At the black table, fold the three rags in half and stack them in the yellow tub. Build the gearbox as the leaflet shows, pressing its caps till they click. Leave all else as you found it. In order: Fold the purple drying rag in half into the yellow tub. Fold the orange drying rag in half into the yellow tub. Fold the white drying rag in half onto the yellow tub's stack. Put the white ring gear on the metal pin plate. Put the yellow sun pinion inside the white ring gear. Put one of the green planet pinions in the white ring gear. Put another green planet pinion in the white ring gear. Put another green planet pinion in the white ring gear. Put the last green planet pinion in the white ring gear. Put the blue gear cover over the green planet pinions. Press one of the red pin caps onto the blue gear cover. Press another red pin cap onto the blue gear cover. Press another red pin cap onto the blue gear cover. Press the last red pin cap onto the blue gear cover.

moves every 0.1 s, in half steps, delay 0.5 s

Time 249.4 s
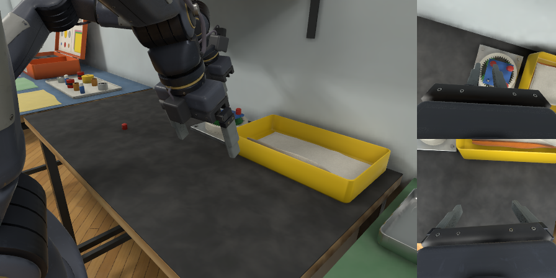C524 R497557372524592529577500436110e465471285 L504560451526591533579500438026e410497428

L416506494500504500500
L414506494500504500500
L416508496500504500500
L416510496500504502500
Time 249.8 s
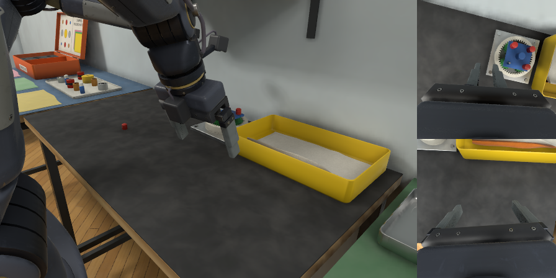C524 R497557372524593529577500436110e465471285 L484560449528591531575499434026e390487429

L414510496500504502500
L416510496500504500500
L418512497
L424524495500504500500
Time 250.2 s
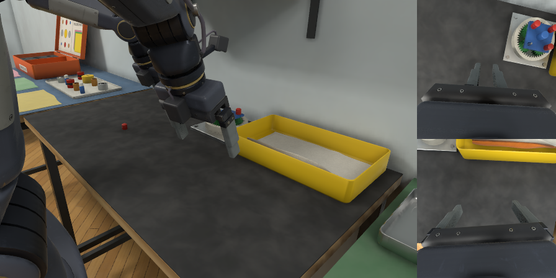C524 R497557372524593529577500436110e465471285 L469562448529591531574499432026e378482426

L434534496
L462538497
L484536499
L498522498
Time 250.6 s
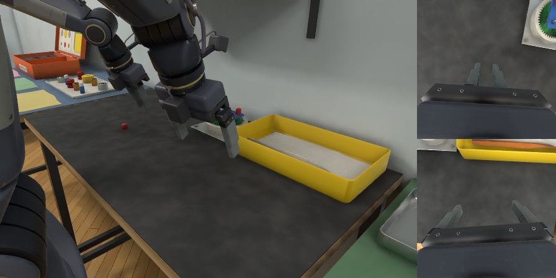C524 R497557372524593529577500436110e465471285 L451564447530591530572500430026e364477418

hold
hold
hold
L498500500
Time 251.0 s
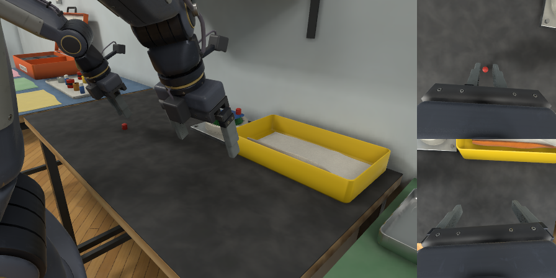C524 R497557372524592529577500436110e466471285 L439571447531590530570500429026e358475413

L498506500
L498508500
L498510498
L498510498
L498510498
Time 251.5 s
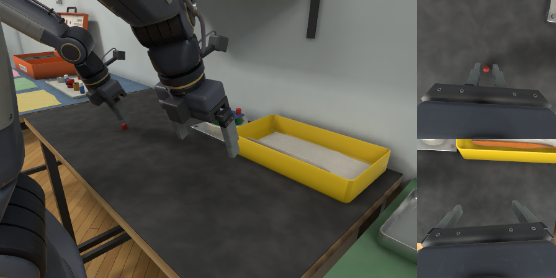C524 R497557372524592529577500436110e466471285 L439573446530591530570500429026e358475413

L498508498500500502500
L498508498
L500506498
L500504498
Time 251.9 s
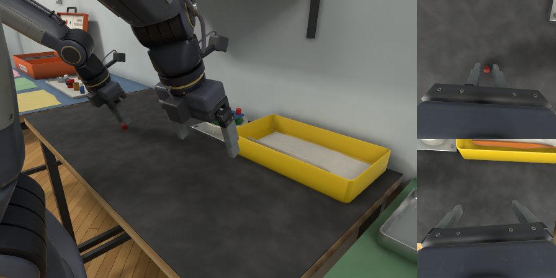C524 R497557372524592529577500436110e466471285 L438575447530591530570500429026e359476414

hold
hold
L498498500
hold
